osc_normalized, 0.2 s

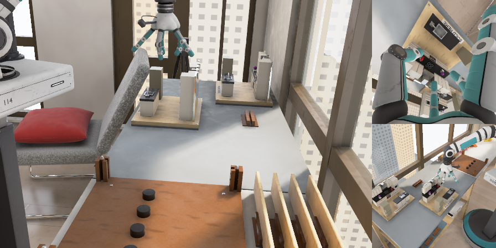R 312 567 240, 2 2 -100, -5 100 2, 80, tips 0 -48 146, 113 -37 129, 28 39 146, -28 39 146, -113 -37 129. Base. Camera 885 -704 518, -33 87 -37, 93 37 4

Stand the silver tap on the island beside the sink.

done
